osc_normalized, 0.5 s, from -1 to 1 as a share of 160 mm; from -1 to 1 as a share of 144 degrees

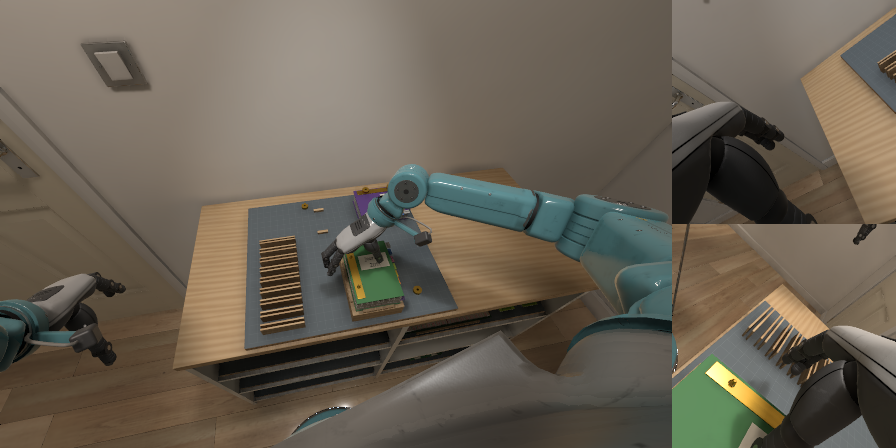R 395 -196 136, -4 -4 -100, 20 98 -5, 96, tips 16 -11 123, 24 105 124, 6 102 125. L 400 237 236, 0 0 -100, -100 0 0, 96, tips 15 12 123, 21 -106 124, 4 -106 125. Base. Head -23 50. Camera 118 -30 664, 59 -25 -77, -39 -92 0

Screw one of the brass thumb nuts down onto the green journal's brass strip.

[-0.057, -0.118, 0.044, 0.000, 0.000, 0.052, -0.75, 0.000, 0.064, 0.006, -0.001, -0.088, 0.007, -0.002, -0.074, 0.001, 0.000, 0.000, 0.000, 0.000, 0.000, 0.000, -1.00, 0.000, 0.000, 0.000, 0.000, 0.000, 0.000, 0.000, 0.000, 0.000, 0.000, 0.000, 0.000, 0.000, 0.000]
